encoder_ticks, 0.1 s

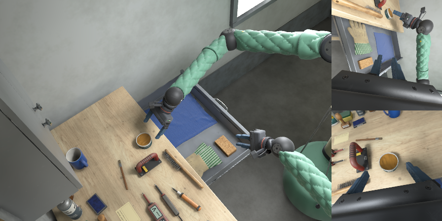R joints 41 65 -36 97 -129 59 29, 886 -591 998, 70 -5 -71, -7 -100 0, 104. L joints 85 23 -95 119 -138 37 103, 634 -252 1065, 30 -81 -50, -41 -59 70, 26. Torso joints 706. Camera 1169 211 2376, -24 -51 -83, -81 58 -12
2511,2786,1637,3151,580,2715,2383,104,3019,2310,971,3402,479,2464,3215,26,706

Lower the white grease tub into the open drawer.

2518,2763,1630,3118,571,2705,2367,104,3019,2310,971,3402,479,2464,3215,26,706
